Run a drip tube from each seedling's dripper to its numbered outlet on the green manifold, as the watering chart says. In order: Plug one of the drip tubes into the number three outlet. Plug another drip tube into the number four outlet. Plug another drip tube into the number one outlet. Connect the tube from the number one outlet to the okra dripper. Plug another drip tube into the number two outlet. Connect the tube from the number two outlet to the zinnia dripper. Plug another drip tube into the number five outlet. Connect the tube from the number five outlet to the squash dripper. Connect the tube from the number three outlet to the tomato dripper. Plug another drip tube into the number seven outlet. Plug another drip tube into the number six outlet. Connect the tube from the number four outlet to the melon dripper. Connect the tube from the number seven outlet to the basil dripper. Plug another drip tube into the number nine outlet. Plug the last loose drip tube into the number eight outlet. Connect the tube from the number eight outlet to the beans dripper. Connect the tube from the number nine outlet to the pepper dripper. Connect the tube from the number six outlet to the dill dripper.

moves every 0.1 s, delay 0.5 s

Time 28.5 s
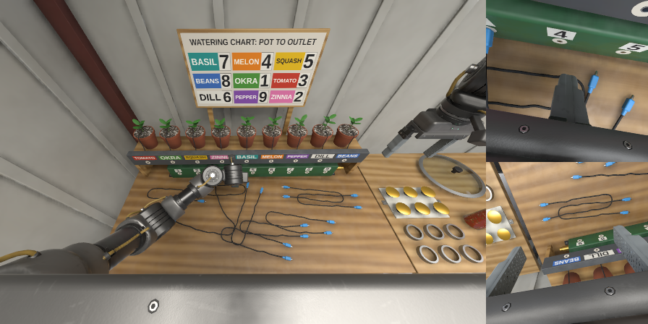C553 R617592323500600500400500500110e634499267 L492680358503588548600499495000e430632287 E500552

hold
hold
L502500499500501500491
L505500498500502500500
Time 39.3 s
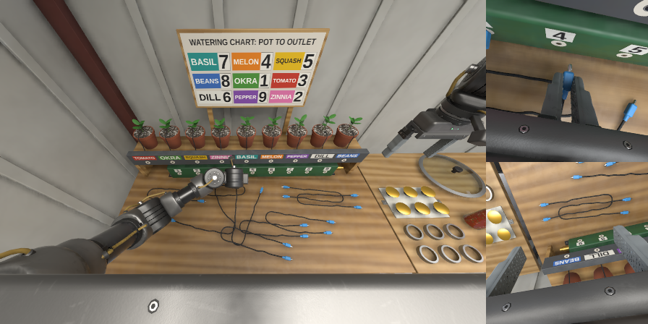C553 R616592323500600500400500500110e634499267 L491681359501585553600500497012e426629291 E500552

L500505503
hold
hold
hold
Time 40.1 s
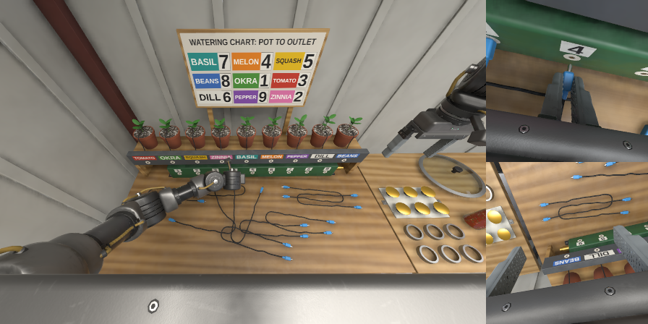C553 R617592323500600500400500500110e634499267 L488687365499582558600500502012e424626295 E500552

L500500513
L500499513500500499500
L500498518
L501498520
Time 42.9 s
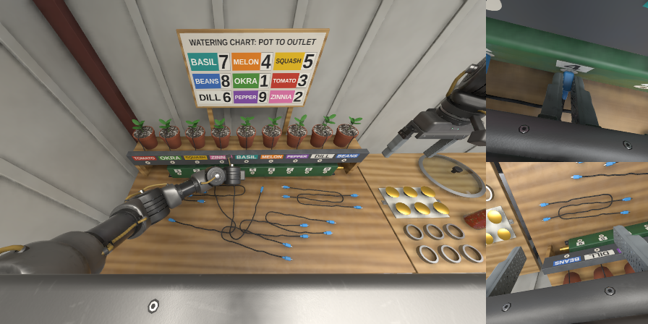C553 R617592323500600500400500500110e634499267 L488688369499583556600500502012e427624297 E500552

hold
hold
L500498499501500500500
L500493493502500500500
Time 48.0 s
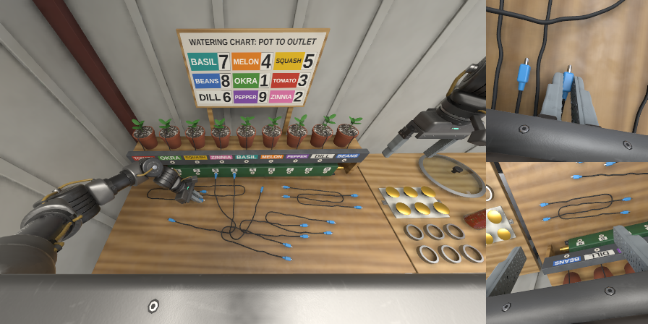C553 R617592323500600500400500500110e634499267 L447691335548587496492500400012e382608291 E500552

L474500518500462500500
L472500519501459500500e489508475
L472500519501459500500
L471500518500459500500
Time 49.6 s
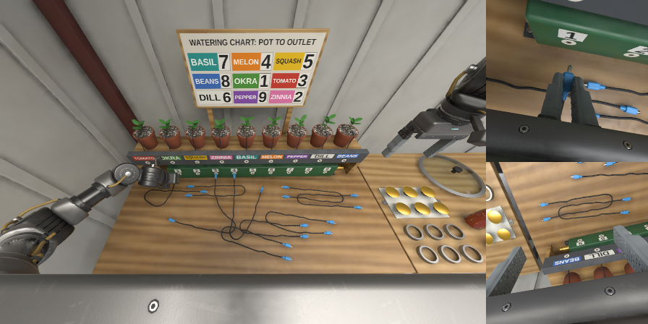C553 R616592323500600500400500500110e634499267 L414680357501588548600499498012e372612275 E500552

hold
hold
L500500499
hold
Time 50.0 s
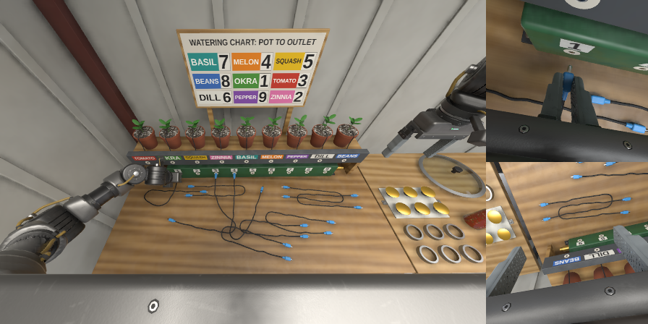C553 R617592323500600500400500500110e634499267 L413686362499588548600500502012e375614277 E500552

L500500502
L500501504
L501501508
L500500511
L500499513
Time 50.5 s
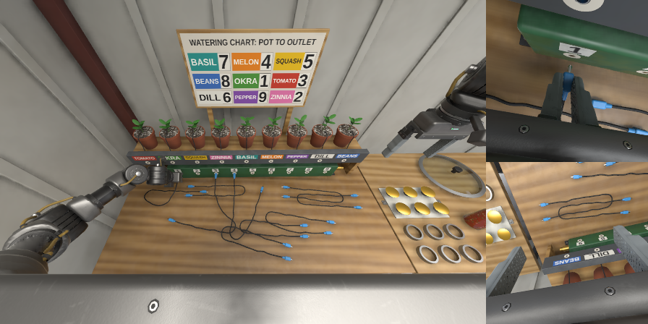C553 R617592323500600500400500500110e634499267 L413688363499588548600500502012e376614278 E500552

L499499513
L500500517
L500500521502500499500
R500502504 L501501520
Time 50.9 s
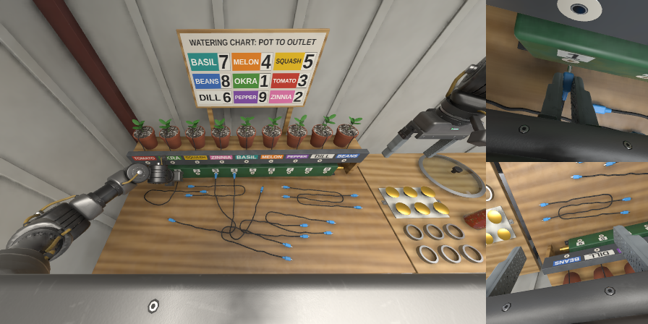C553 R617592323500600500400500500110e634499267 L414688365499588548600500502012e377615279 E500552

L501501518
L501501519
hold
hold
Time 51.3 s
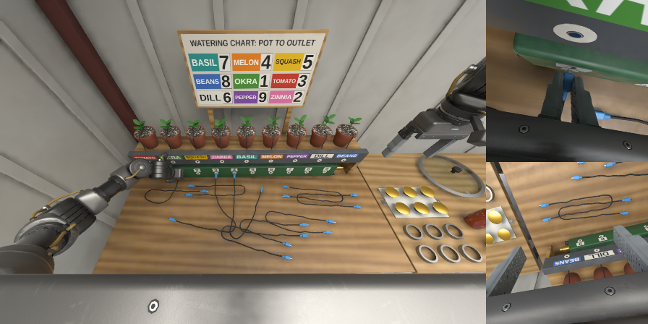C553 R616592323500600500400500500110e634499269 L413688370499588547600501501012e380614284 E500552

L501501513
L501500508
R500501506 L501500502
R500500504 L501500497
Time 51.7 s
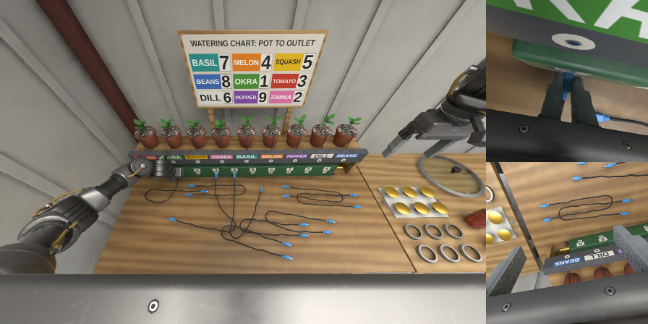C552 R617592323500600501400500500110e634499270 L413688371499589546600501501012e381614287 E500552

L501500497
R500500499
R500500499 L501499497
hold
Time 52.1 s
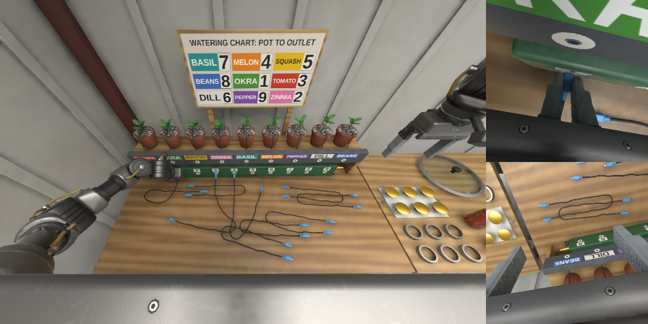C553 R617592323500600500400500500110e635499268 L413688369499588547600501502012e380614283 E500552

R500500500 L500499499500500500500 B500500500
hold
hold
hold
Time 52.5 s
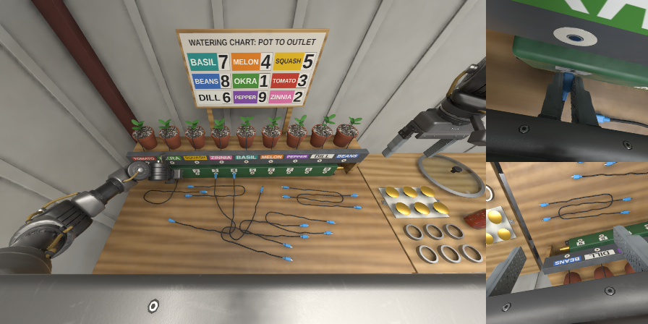C553 R617592323500600500400500500110e634499267 L413688368499587549600500502012e378614281 E500552

L500500500
hold
hold
hold
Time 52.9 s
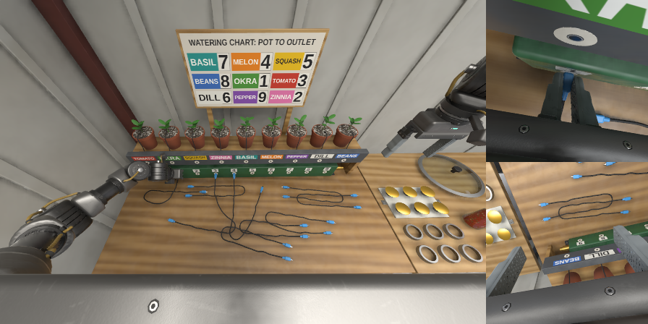C553 R616592323500600500400500500110e634499267 L413688368499587549600500502012e378614281 E500552

L500500500500500500515
hold
hold
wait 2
L500496495
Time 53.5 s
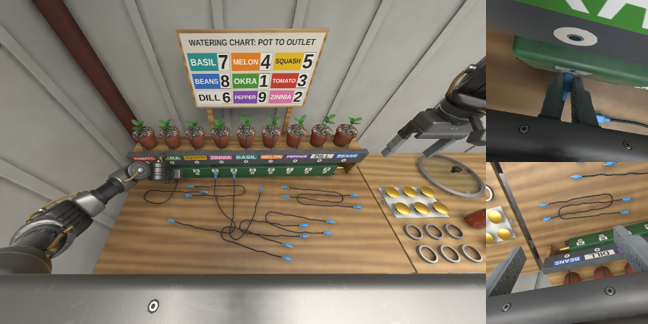C553 R616592323500600500400500500110e634499268 L413688368499587549600500502012e378614281 E500552

L500491488
L501485482499501500500
L503481478499503500500
L507481479499509500500
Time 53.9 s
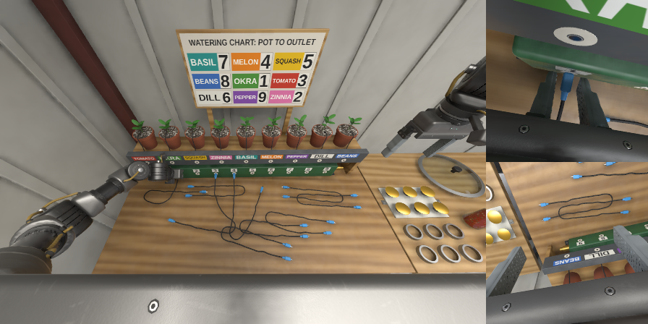C553 R616592323500600500400500500110e634499267 L413688368499587549600500502027e378614281 E500552

L513486483499516500500
L520492488498524500500
L526497492497532501500
L530500494496538501500
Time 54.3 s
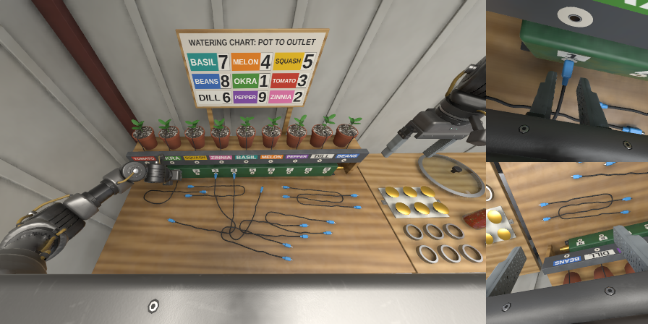C553 R616592323500600500400500500110e634499267 L413683362499588548600500501027e375613278 E500552

L532501494496540501500
R500500500 L531501492497541502500
L530501492497540502500
L530500492498541503500
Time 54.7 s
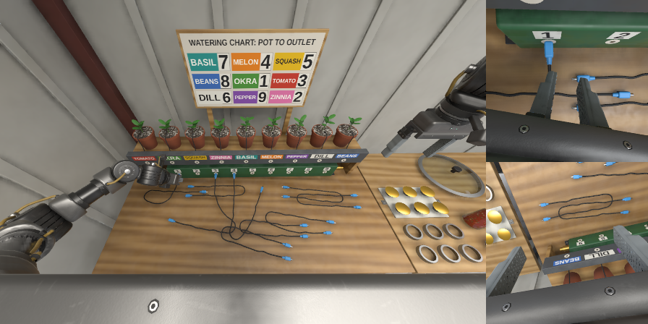C553 R616592323500600500400500500110e634499268 L420678356512588545596501473027e370609276 E500552

L529500492498540503500
L525501492499536503500
L520500494499529502500
L514503496499521502500
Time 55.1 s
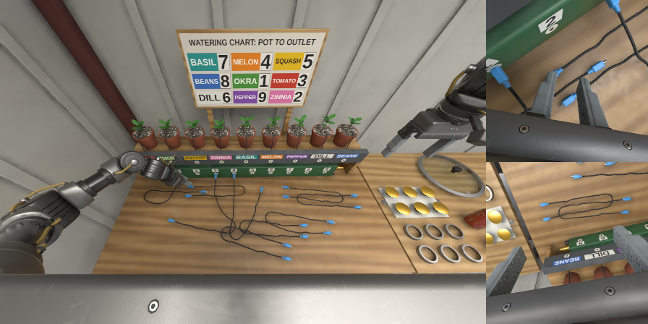C553 R616592323500600500400500500110e634499267 L433679353532591527565500424027e374606284 E500552

L508509497500513501500
L503515498500506501500
L501519499
L500518500
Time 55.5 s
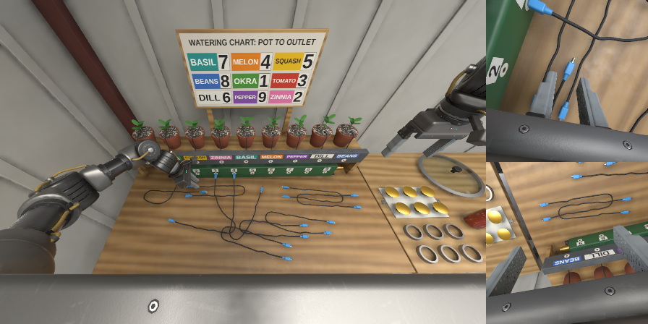C553 R616592323500600500400500500110e634499267 L444679349537593506515500401027e383602296 E500552

L500515500
L500509500
hold
hold
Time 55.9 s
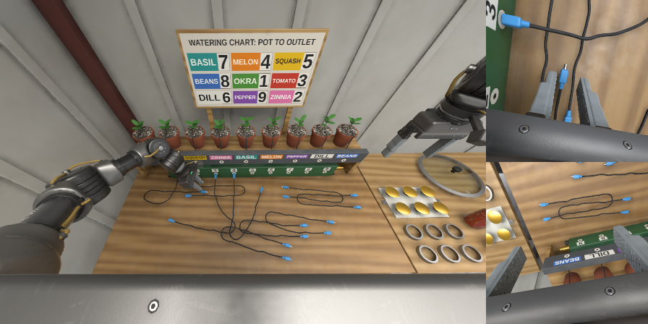C553 R616592323500600500400500500110e634499267 L448682349536593499498500400027e389602301 E500552

L499501500
L499504500
L500508500
L500513500
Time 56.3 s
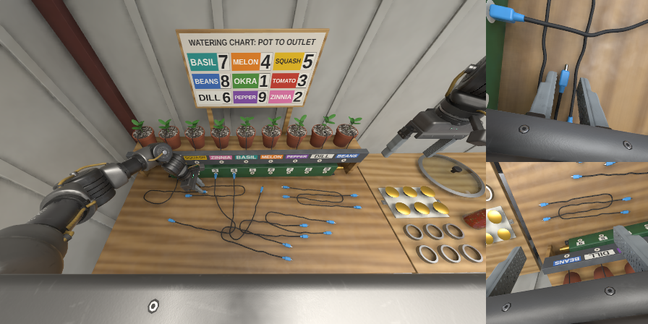C553 R616592323500600500400500500110e634499267 L448689348536593499498500400027e391604301 E500552

L500515500
L501514500
L500511499
hold
L500501500
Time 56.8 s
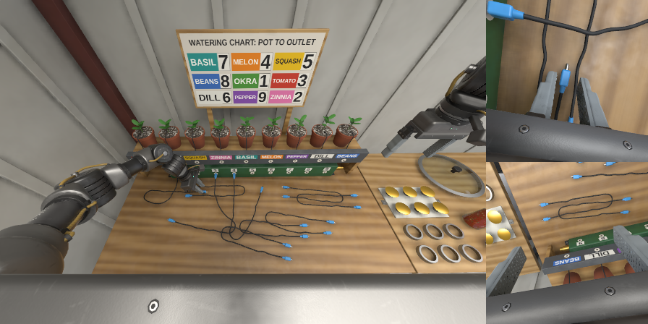C553 R616592323500600500400500500110e634499267 L448691349536593499498500400027e392605301 E500552

hold
L500500500500501500500
hold
hold
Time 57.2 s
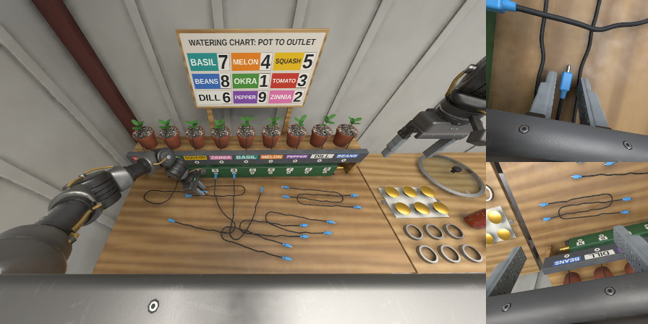C553 R616592323500600500400500500110e634499267 L448696348536593499498500400027e395607301 E500552

L500500500500500500473
hold
hold
hold
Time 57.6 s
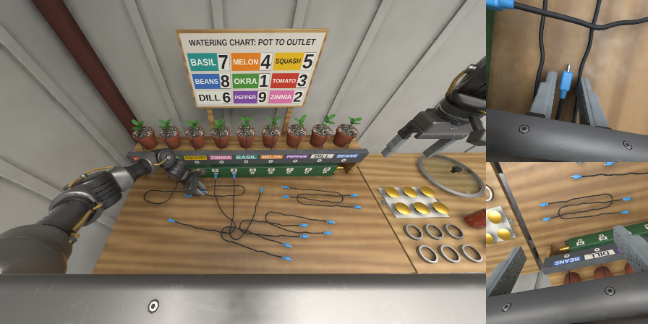C553 R616592323500600500400500500110e634499267 L448697348536593499497500400027e395607301 E500552

hold
hold
L500492500
L500483500
L500473500e489493498
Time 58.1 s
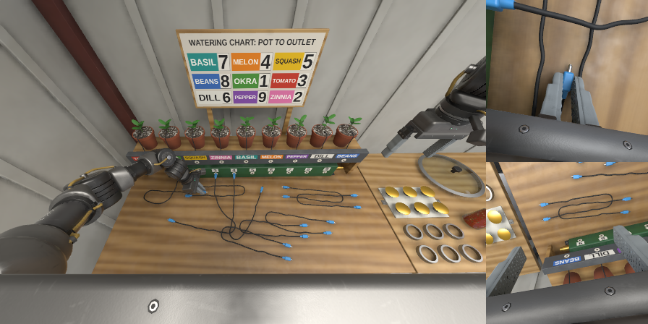C553 R616592323500600500400500500110e634499267 L448697349536593499497500400012e395607301 E500552

L499466500500498500500
L495462501500494500500
L491463503500489499500e478483497
L485470504500481499500e475484492
L480478505500473499500e474490486
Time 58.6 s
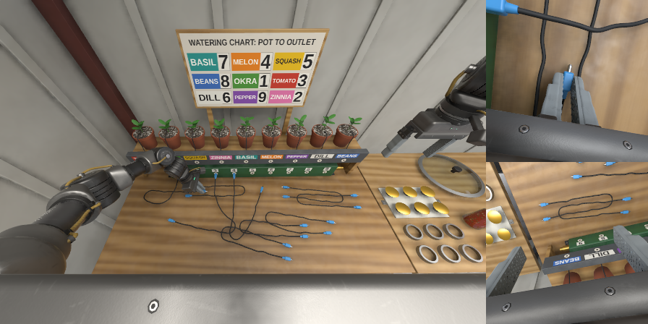C553 R616592323500600500400500500110e634499267 L448695349536593499497500400012e393606301 E500552

L475482507500466499500
L470483508500462498500
L468484509501461499500
L468483509501460499500
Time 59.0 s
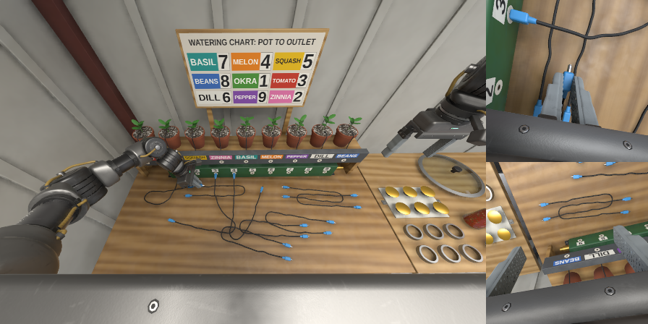C553 R616592323500600500400500500110e634499267 L446680349536593502503501400012e386601300 E500552

L469483508501460499500
L468483507501460499500
L469484506500463500500
L472486506500466500500
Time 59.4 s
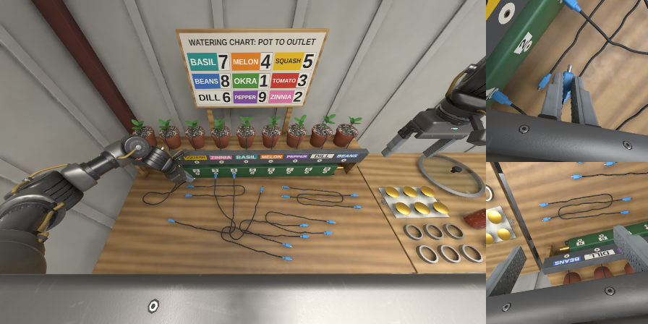C553 R616592323500600500400500500110e634499267 L435670352532593519551500414012e375598293 E500552

L478489505501472500500e499491505
L484493504501480500500e499489506
L490500507500488500500e502494506
L495508510
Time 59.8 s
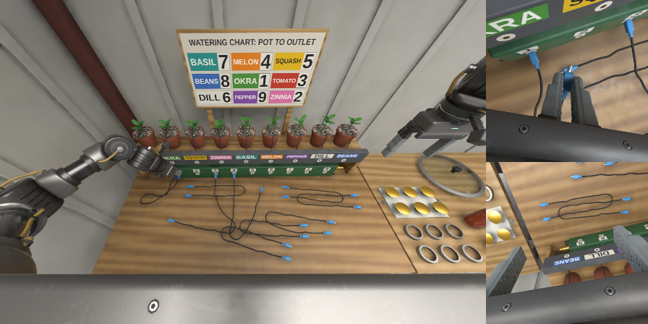C553 R616592323500600500400500500110e634499267 L423663355519592534587500451012e368596286 E500552

L498514512500499501500
L500516514
L501513512500500500500
L500509508
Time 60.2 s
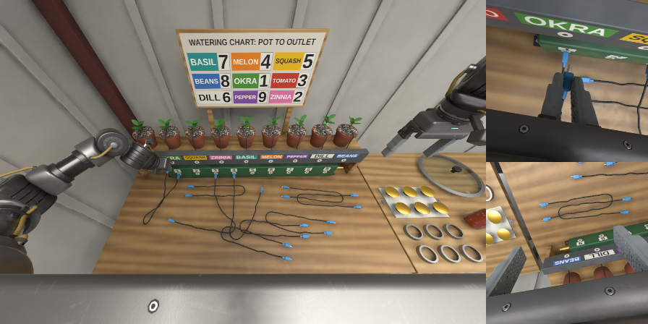C553 R616592323500600500400500500110e634499267 L413658357503592540600500494012e367592288 E500552

L500504504
hold
hold
hold
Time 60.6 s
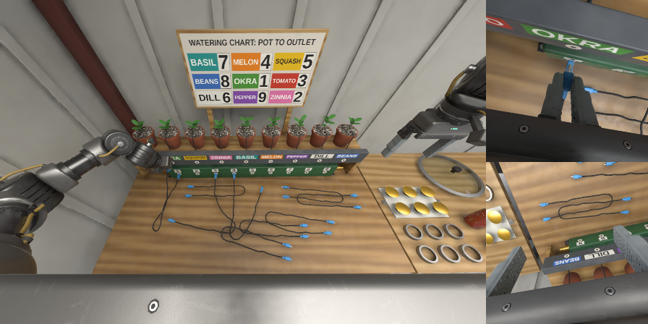C553 R616592323500600500400500500110e634499267 L410663363499592540600500502012e370594290 E500552

L500500502
L500500505
L500500508
L500500510
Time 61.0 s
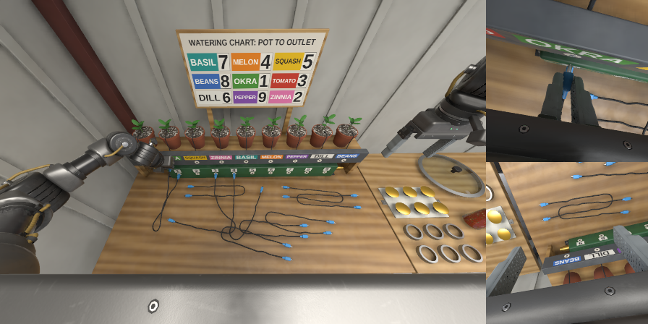C553 R616592323500600500400500500110e634499267 L410665365499592540600500502012e371595291 E500552

L500500512
L500500514
L500499518
L500500522
